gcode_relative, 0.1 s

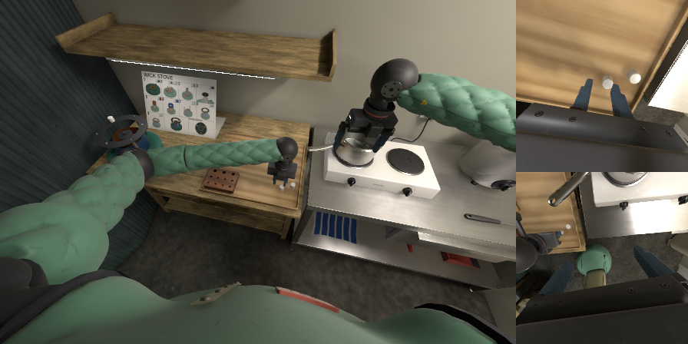R 586 -261 1124, 0 0 -100, 0 -100 0, 110. L 616 -48 854, 0 1 -100, -13 -99 -1, 34. Base. Camera 138 3 1556, 60 6 -80, 9 -100 0

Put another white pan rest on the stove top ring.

T1 G91 G1 X0.0 Y0.3 Z0.1
T2 G91 G1 X-1.1 Y-3.4 Z-1.2
